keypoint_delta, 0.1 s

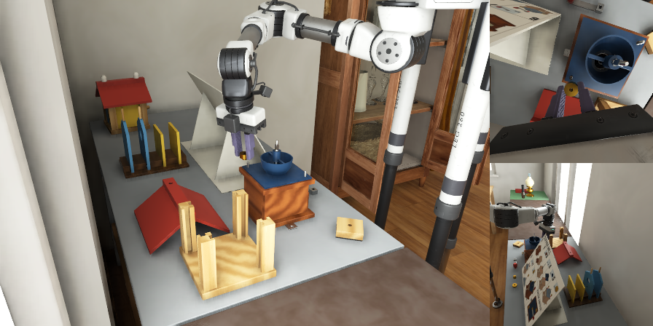R -1 371 860, 9 99 13, 81 1 -58, 24. Base. Camera 1288, 0 42 91, 100 0 0

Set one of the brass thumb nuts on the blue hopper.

R500502501520499486481499514 B500500500
